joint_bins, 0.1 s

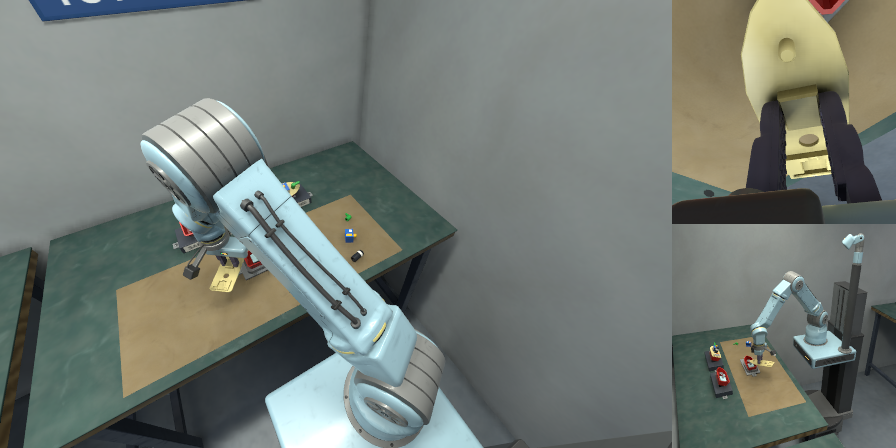R joints -31 38 -12 108 3 41 36, 518 187 103, 0 1 -100, -60 -80 -1, 21. Torso joints 528. Base. Camera 8 145 714, 58 -34 -74, -50 -86 0

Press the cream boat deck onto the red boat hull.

127 127 120 134 138 124 146 2 128 128 128 128
